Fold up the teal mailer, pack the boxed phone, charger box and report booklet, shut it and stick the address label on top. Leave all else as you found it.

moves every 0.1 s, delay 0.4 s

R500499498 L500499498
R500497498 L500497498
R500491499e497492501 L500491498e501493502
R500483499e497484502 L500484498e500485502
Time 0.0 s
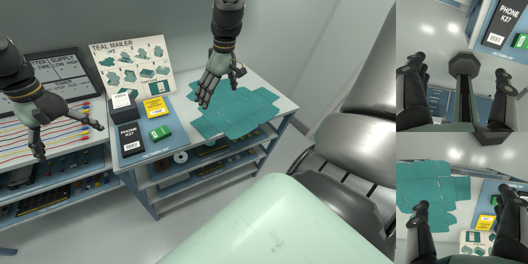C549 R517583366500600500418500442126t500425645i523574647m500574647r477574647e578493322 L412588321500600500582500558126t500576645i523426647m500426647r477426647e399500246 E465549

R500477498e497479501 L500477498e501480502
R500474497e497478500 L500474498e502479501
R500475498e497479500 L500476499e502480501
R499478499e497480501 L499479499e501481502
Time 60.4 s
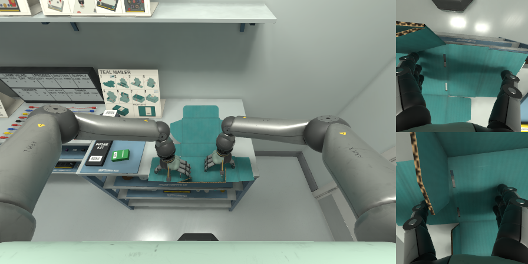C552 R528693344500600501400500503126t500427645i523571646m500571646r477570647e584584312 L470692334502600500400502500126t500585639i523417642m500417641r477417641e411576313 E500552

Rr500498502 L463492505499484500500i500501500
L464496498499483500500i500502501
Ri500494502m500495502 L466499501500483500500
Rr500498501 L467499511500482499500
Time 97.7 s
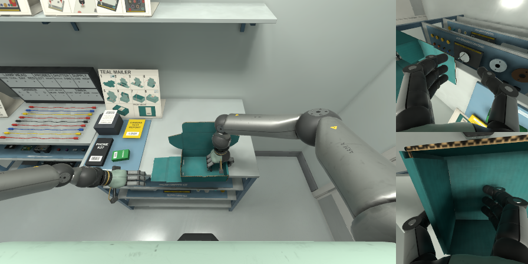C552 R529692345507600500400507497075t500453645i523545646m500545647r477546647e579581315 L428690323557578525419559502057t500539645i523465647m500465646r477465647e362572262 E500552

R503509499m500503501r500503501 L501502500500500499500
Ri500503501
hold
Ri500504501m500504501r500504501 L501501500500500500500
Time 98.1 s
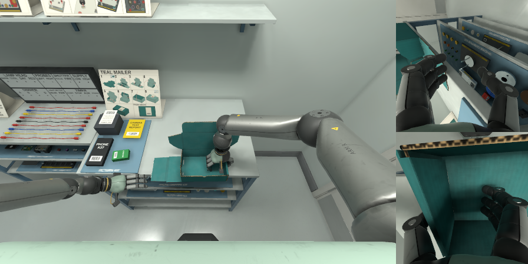C552 R528693345504600500400504497074t500453645i523544646m500544646r477544646e580582315 L429701323573563526435576502058t500539645i523463646m500463646r477464647e368585267 E500552

L503512502500500497500
L505523505500501495500
Rm500504501r500504501 L509525505500501496500
Ri500504501 L513520504500501497500
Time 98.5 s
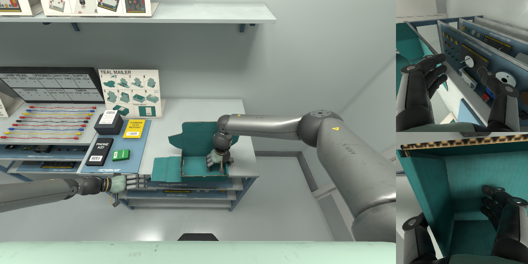C552 R528692345504600500400504497074t500453645i523545646m500544646r477544646e580582315 L429701324574562526435576502058t500539645i523463646m500463646r477464647e368586268 E500552

Ri500504502m500505501r500505501 L518513503
Ri500505502 L519505503
L513490502
Rm500505501 L506475501499501501500r500499500
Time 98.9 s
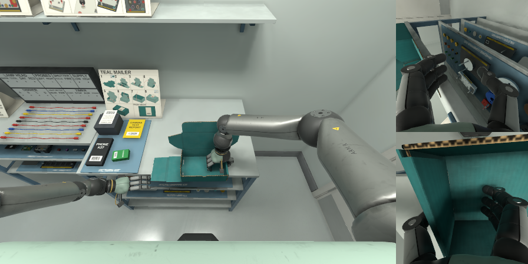C552 R528692345504600500400504497074t500453645i523545646m500545646r477545646e580582315 L431710325578558525440580503058t500539645i523463646m500463646r477464647e374595270 E500552

L502468501499501502500
Ri500504501 L502467501500501503500
Rr500505501 L505467501500501504500
L508468501500500504500
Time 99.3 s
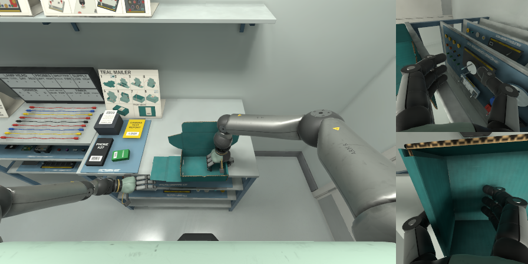C552 R528692345504600500400504497075t500453645i523546647m500546647r477546647e580581315 L438709326578557525440580503058t500539645i523463646m500463646r477464647e377598272 E500552

L512470502500500504500e490477499
L514471502500500505500r500498500
Rr500505500 L517473502499501505500
Ri500505500 L518476503498501504500
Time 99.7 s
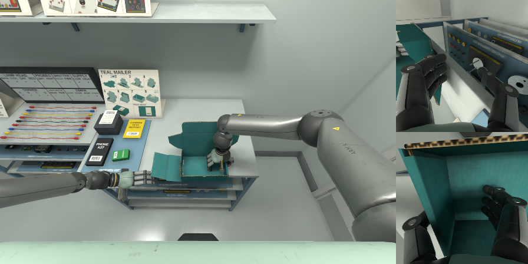C552 R528692345504600500400504497075t500453645i523546647m500546647r477546647e580581315 L439695327575561524436577503058t500539645i523463646m500463646r477464647e369586270 E500552

Rm500505500 L518481509496501503500
L516486514495501502500
Rr500505500 L511491520496501501500m500499500
L505496523r500501500
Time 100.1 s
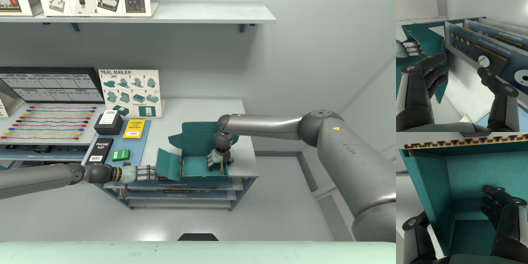C552 R528692346504600500400504497075t500453645i523546647m500546647r477546647e580581315 L445683327571567523431572503058t500539645i523463646m500464646r477463647e365577269 E500552

L502499516r500501500
hold
hold
hold
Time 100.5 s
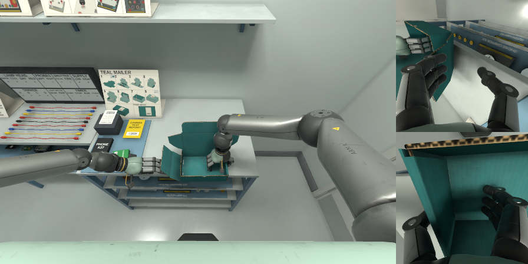C552 R528692345504600500400504497076t500453645i523546646m500546646r477546647e580581315 L450678334569570519429571499058t500539645i523464647m500463646r477462647e367575274 E500552

Li500499500
Ri500504501
hold
Li500498500
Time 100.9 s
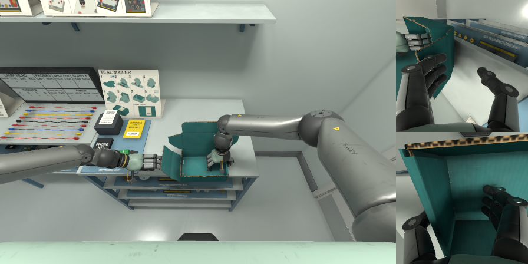C552 R528692345504600500400504497076t500453645i523546646m500546646r477546646e580581315 L450678337569570519429571499058t500539645i523464647m500463646r477463647e368575276 E500552

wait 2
L511491500498502506500
L522481500496503511500
L527477501496503513500
L528480501497503512500e513488525
L530485501498502509500e516492526
L532491501499500506500e518499524
L532495501500500506500e521501525
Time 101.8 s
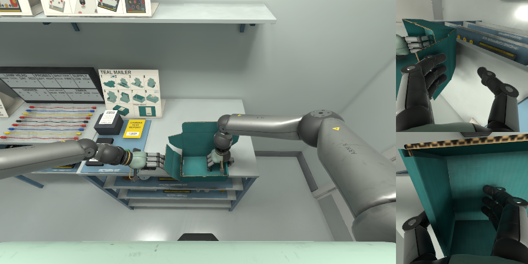C552 R529692345504600500400504497075t500453645i523546646m500546646r477546646e580581315 L455674337564575515424565499059t500539645i523463647m500463646r477463647e369573279 E500552

L531498501500500508500
L530501501500500511500
L529504501500500512500
L526507501500500514500i500495501
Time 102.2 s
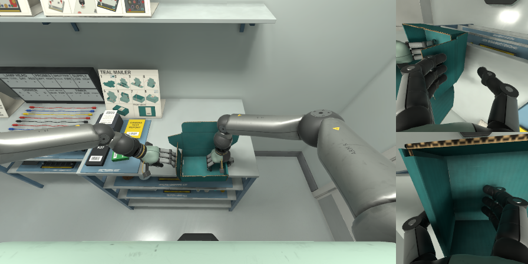C552 R528692345504600500400504497076t500453645i523546646m500546646r477546646e580581315 L467668336554584511416554499059t500539645i523463646m500463646r477463647e375570289 E500552

Rr500505501 L521511500500500516500
L515512500500500516500i500494501
L509513501500500516500i500495501
Rm500504501 L505513501500500516500e546499520
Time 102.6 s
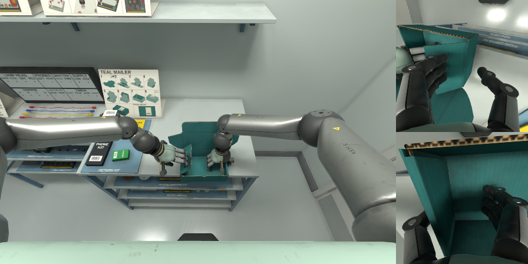C552 R528692345504600500400504497076t500453645i523546646m500546646r477546646e580581315 L479668337541591511409541499059t500539645i523466646m500463646r477463647e388570302 E500552

L503513500500500515500t500498500i500500501m500501500r500501500e545501516
Ri500503501 L502511500499499513500t500496500i500502500m500502500r500502500e537503511
L500509500498499511500t500490498i500506499m500505499r500505499e533503508
L499508501498500510500t500482496i500511498m500510499r500510498
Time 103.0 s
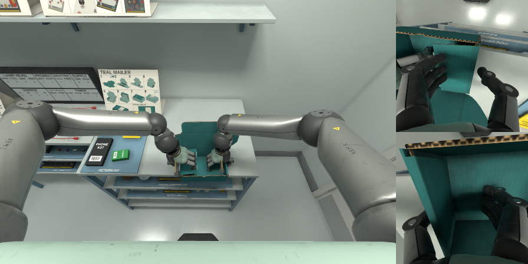C552 R528692345504600500400504497076t500453645i523547647m500546647r477546647e580581315 L486673337519598511402519499059t500539645i523462647m500463646r477463647e406571313 E500552

Rr500504501 L499508501498500509500t500473492i500516497m500514497r500515497
Rr500504500 L499507500499500507500t500478494i500514498m500511498r500511498
Rr500504500 L501507500499500505500t500482496i500512499m500509499r500509499
Rr500504500 L503508500500501503500t500490499i500507500m500502501r500502501
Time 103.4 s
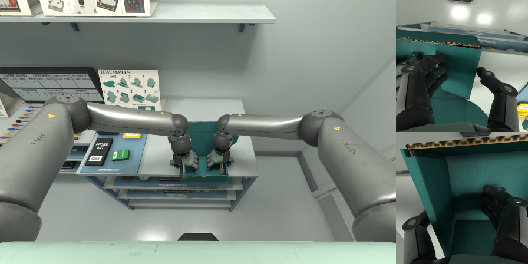C552 R528692345503600500400503497076t500453645i523547647m500547647r477547647e580581315 L486678337500600509400500498054t500536645i523462647m500465646r477465647e422572318 E500552

L503509499500501502500t500495500i500502500m500500501r500499501
L502509499t500499500i500498500m500499500r500498500
L500509499t500503502i500498502m500497502r500497502
Rm500504500 L498509499500500498500t500498500i500501501m500499501r500500501
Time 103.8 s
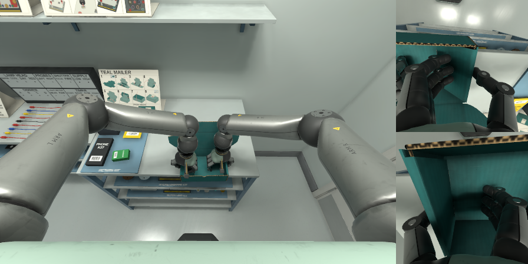C552 R528692345504600500400504497075t500453645i523546647m500546647r477546647e580581315 L485681337488599507401488498030t500525642i523473645m500477644r477478644e432573320 E500552

L496508499500500496500t500490498i500506499m500503500r500504500
L495506500500500495500t500484495i500509498m500508498r500508498
L495505500500500495500t500487497i500507499m500507499r500506499
Ri500502500r500502500 L495504499501500494500t500488497i500507499m500508499r500506499
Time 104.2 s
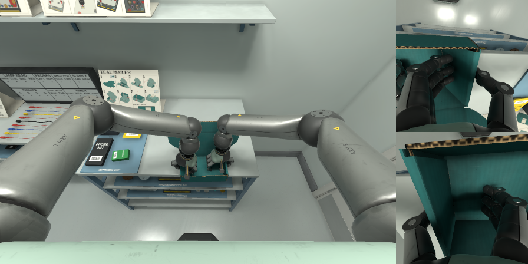C552 R528692345503600500400503497076t500453645i523546647m500546647r477547647e580581315 L485683337486599507401486499033t500527644i523474646m500477645r477477645e433574319 E500552

L496503498502500493500t500489498i500507499m500508499r500507499
L496502498502500492500t500490497i500508498m500508498r500508498
L496502497502500492500t500489497i500508498m500509498r500509498
Ri500502501 L495503497502500493500t500489497i500509498m500510497r500509498
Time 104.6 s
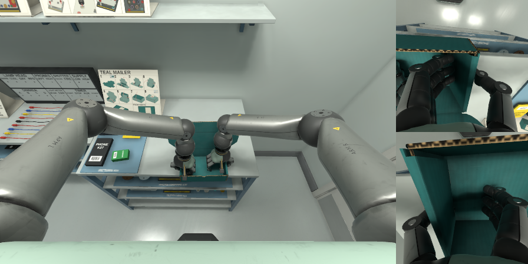C552 R528692345503600500400503497076t500453645i523547647m500547647r477547647e580581315 L483686337492599507400492499024t500521642i523478645m500479645r477480645e428576318 E500552

Rm500503501 L495502496502501493500t500488497i500509498m500511497r500510498
Rr500502501 Lt500488496i500510497m500512496r500511497
Lt500487496i500512497m500514496r500513496
Lt500486495i500513496m500515495r500513495
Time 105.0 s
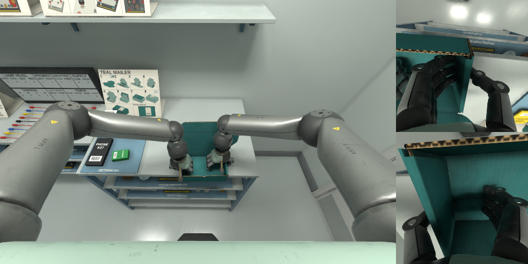C552 R528692345503600500400503497076t500453645i523546646m500546646r477547646e580581315 L482686337502599511400502498017t500517642i523481645m500482645r477483645e418576316 E500552

Rr500501501
Lt500484494i500513496r500513495
hold
Rm500502501r500500501 Lt500483493i500514495m500515494r500514495
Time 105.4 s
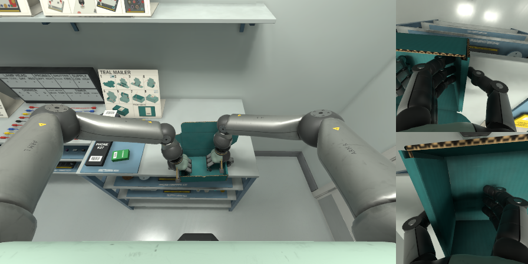C552 R528692345503600500400503497076t500453645i523546646m500547646r477547646e580581315 L481686336508599513400509499015t500515642i523481646m500482646r477483646e413576314 E500552

L498503498
Lt500481492i500514495m500516494r500515495
Ri500502501 Lt500481491m500515494r500514495
Lt500481491i500512496m500514494r500513495
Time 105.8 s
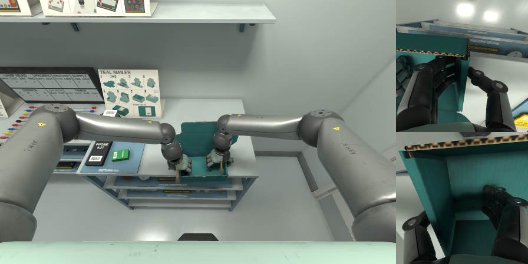C552 R528692345503600500400503497076t500453645i523546646m500547646r477547647e580581315 L481686336508599513400509499014t500515642i523482646m500483646r477484646e412576314 E500552

Rr500500501 Lt500481490m500513495r500512495
Lt500480490i500510497
L501502498500500501500t500481491i500509497
L501502498500500503500t500485494i500507498m500510496r500509497
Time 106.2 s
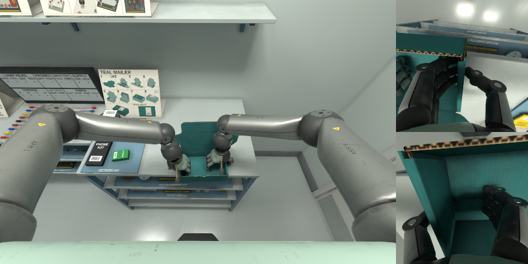C552 R528692345503600501400503497075t500453645i523546646m500546647r477547647e580581315 L481686336508599513400508499004t500511641i523489644m500489644r477490645e412576314 E500552

L502503498500500504500t500489496i500505499m500509497r500507498
L502503498500500505500t500491497i500504499m500507497r500506498
L501504498499500505500t500492497i500503499m500506498r500505498
L501505498499500505500t500493497i500502499r500504498
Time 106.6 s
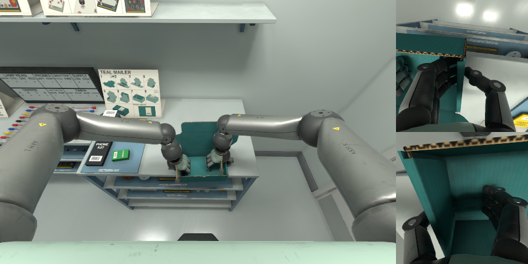C552 R528692345503600501400503497075t500453645i523546647m500546647r477546647e580581315 L481686336507599513400507499003t500511642i523489645m500490644r477490645e413576314 E500552

Rr500499500 L501505498500500505500t500494498i500502500m500505498
L501505498500500506500i500501500r500503499e520500505
Ri500503501 L501505499499500505500t500494498e517500504
Lm500504499r500502500
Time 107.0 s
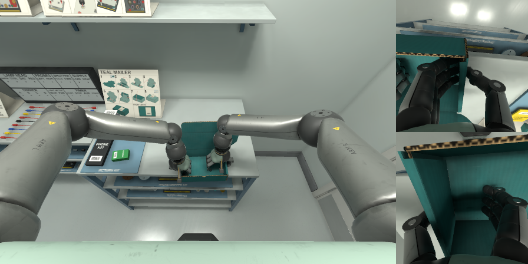C552 R528692345503600501400503497075t500453645i523546647m500546647r477547647e580581315 L481686336500599513400500499004t500512642i523489645m500490645r477490645e418576316 E500552

Lt500494498m500503499
hold
L500504498500500500500
hold
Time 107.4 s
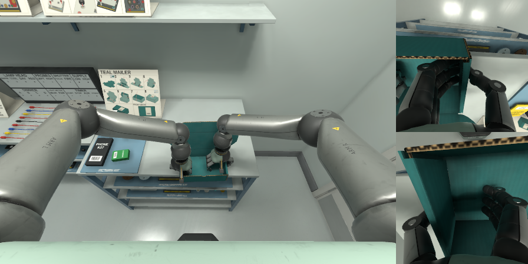C552 R528692345503600500400503497076t500453645i523546647m500546647r477547647e579581315 L481687336493599513400493499005t500513643i523488645m500490644r477490645e424576318 E500552

hold
Lt500496499i500501500m500502500r500501500
L500503499t500499500i500501500m500501500r500501500
L500502499t500501500i500499500m500499500r500499500
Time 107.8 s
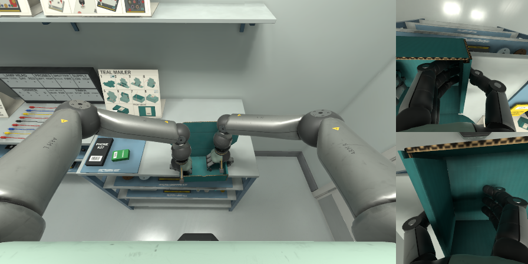C552 R528692345503600500400503497076t500453645i523546647m500546647r477547647e580581315 L481687336493599513400493499005t500513643i523488645m500490644r477490645e425576318 E500552

Rr500498500 L500499499499500499500
L500486499499500495500t500501500i500498500m500498500r500498500
L499472499498499491500i500498500r500498500
L498465498497497491500t500504499i500495500m500495500r500495500
Rm500503500 L496467499496494492500t500511500i500490500m500490501r500489500
L493474500493489492500t500514501i500487501m500486502r500485501
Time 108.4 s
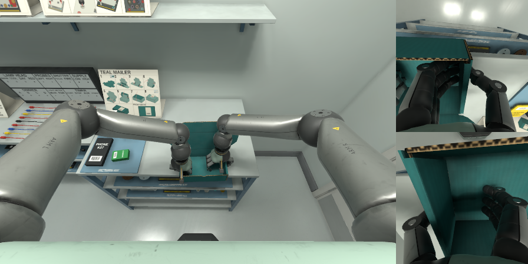C552 R528692345503600500400503497076t500453645i523546647m500546647r477547647e579581315 L481686336494599512400494499009t500515643i523488645m500489644r477489646e424576317 E500552

L490481502489484490500t500514502i500487501m500486502r500486501
L488486502486481488500t500509501r500490501e471497487
Ri500503501 L486489502486480487500t500505501e471500485
R502510498r500497501 L485490502486479487500m500497500e471503483
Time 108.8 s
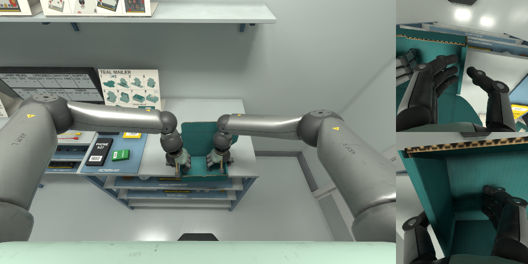C552 R528692345503600500400503497076t500453645i523546647m500546647r477546646e580581315 L480672335507600507401507492020t500520643i523481645m500483645r477483646e412569316 E500552

L485490501486479487500
R503511498 L485490502486479487500
Ri500504501m500503501 L484491502486479487500
L484493502486480487500
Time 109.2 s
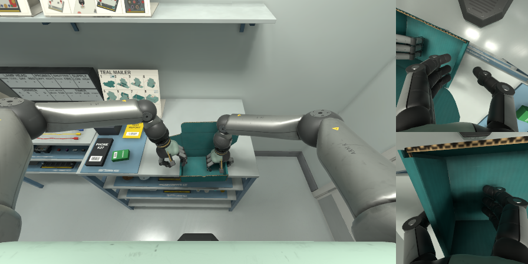C552 R528692345503600500400503497076t500453645i523546646m500546646r477546646e580581315 L475666336524597492410520462041t500531645i523471646m500471647r477471647e399568310 E500552

L485495504486480487500
L485499508486479487500
L486502513487480486500
L487505517487480485500
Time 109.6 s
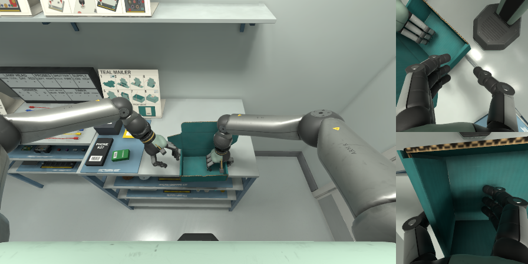C552 R528692345503600500400503497075t500453645i523546646m500546646r477546646e580581315 L468661337547587484431524432043t500531645i523471646m500470646r477470647e387570301 E500552

Ri500505501 L488507518488480486500
L488508517488480486500
Rm500504501 L488508517488480486500
L489508522489483488500
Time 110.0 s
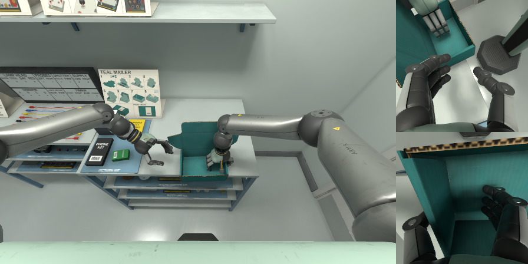C552 R528692345503600500400503497075t500453645i523545646m500546646r477546647e580581315 L462661341568571485460519410043t500531645i523471646m500470646r477470647e380575293 E500552

L492506530492487491500
L497504542496492494500
R503512498i500506501 L502503550498496498500
L511501548e549496542
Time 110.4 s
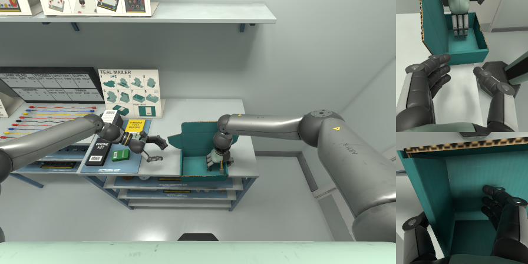C552 R528692345503600500400503497075t500453645i523545646m500546647r477546647e580581315 L457664349584553496491506401043t500531645i523471646m500470646r477470647e379583287 E500552

L518500539
Rr500499501 L519500525
L517500512
L509500504
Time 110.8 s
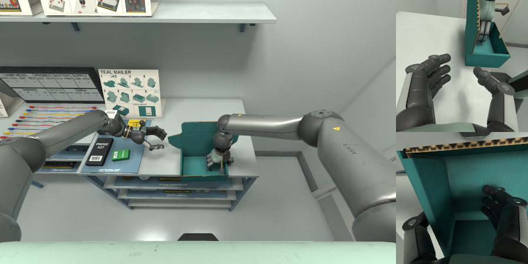C552 R528692345503600500400503497075t500453645i523545647m500545647r477546647e580581315 L456665368589546501502500400043t500531645i523471646m500470646r477470647e391587297 E500552

Ri500506501
hold
Rm500504500r500498500 L501500499
hold
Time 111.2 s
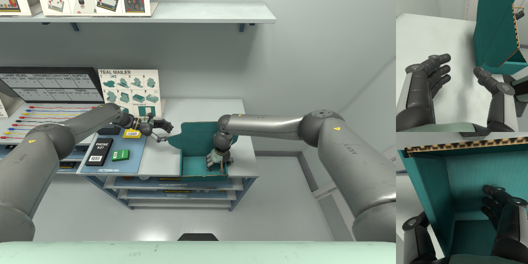C552 R528692345502600500400503496075t500453645i523546647m500546647r477546647e580581315 L463665377588547501501500400043t500531645i523471646m500470646r477470647e406586307 E500552

L503500498
Ri500507501 L511499491500499500500
L519499482
L515499474
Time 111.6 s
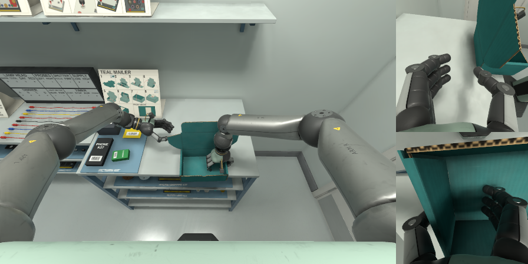C552 R528692345503600500400503497075t500453645i523546647m500546647r477546647e580581315 L463665377588547501501500400043t500531645i523471646m500470646r477470647e406587307 E500552

Rm500504501 L507500470
L507503469
Rr500498501 L511505471501500500500t500501500
L518502478504500500500t500502500
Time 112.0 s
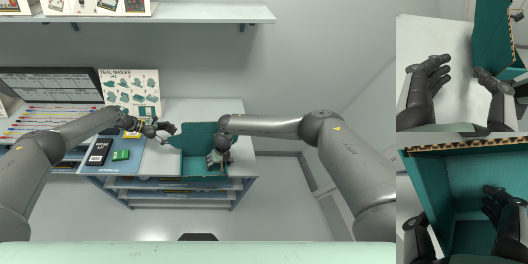C552 R528692345503600500400503496076t500453645i523546646m500546646r477546646e580581315 L469665372588547502502500400043t500531645i523471646m500470646r477470647e400588303 E500552

L524497485506500500500t500505501
L525489494502500499500t500506501
L524484500t500507501
L523483504506500500500e500497503
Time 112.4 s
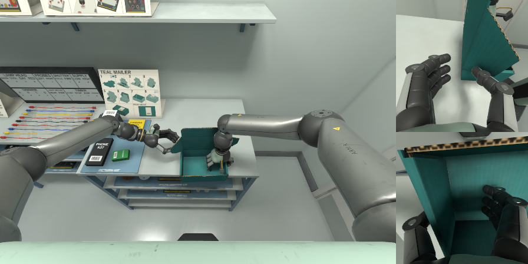C552 R528692345503600500400503497076t500453645i523546647m500546646r477546646e580581315 L472666360588548503503502400040t500527644i523471646m500470646r477470647e390592293 E500552

L521484505517500501500
Ri500508500 L516488505524500501500
L514492505527500500500
L511495506528500500500
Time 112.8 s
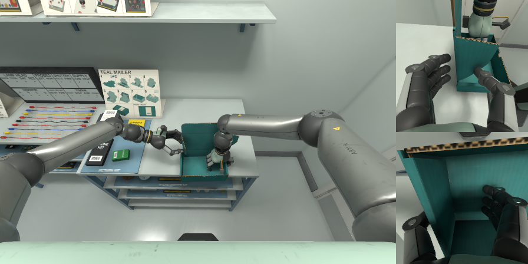C552 R528692345503600500400503497075t500453645i523546647m500546647r477546647e580581315 L482661358588547505503506400045t500532645i523471646m500470646r477470647e388594290 E500552

L510498507529500500500t500499500
L508500507530500500500t500498500
L507500507528500500500i500499500
L504500504517499501500t500496500i500502500m500502500r500502500e502505496
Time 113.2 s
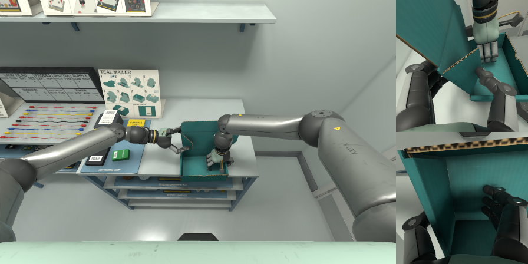C552 R528692346503600500400503497076t500453645i523546646m500546647r477546647e580581315 L488656360588543521502541409047t500535645i523471646m500470646r477470647e385594287 E500552

L502501502505499501500t500494499i500504500m500503500r500503500e501500501
Ri500506501 L499501500490499500500
L496501498478499500500i500503500
L492501497473499500500t500494499i500503500m500503500r500503500
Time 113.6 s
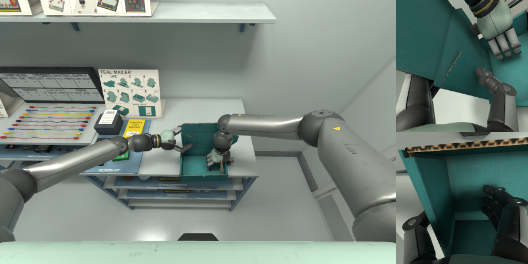C552 R528692346503600501400503497076t500453645i523547646m500546646r477546647e580581315 L491656363588531536502574433047t500535645i523470646m500470646r477470647e385599282 E500552

Ri500505501 L490503495472500499500i500503499r500503499
L487505495473500499500t500495500i500503500
L484508496474500500500m500502500r500502500
Ri500504501 L481513496480500500500t500498500
